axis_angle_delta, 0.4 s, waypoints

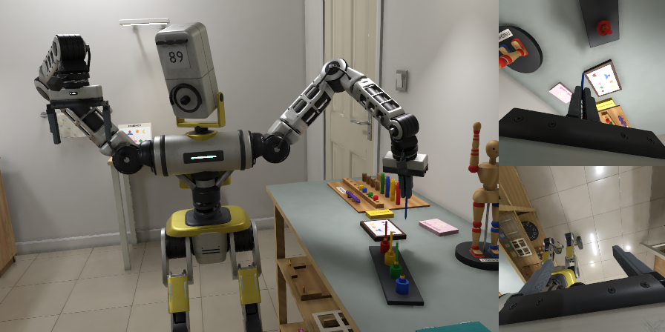R 282 -289 397, 0 0 -100, 0 -100 0, 110. L 246 570 164, -18 17 -97, -70 -71 0, 4. Base. Camera 1336 -9 559, -96 11 -24, 13 99 -5

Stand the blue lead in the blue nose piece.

right position: 0.0 0.0 0.0
left position: 13.7 -7.4 0.1; rotation: -0.17 -0.96 0.23 0.4; gripper: 0.0
base: 0.0 0.0 0.0
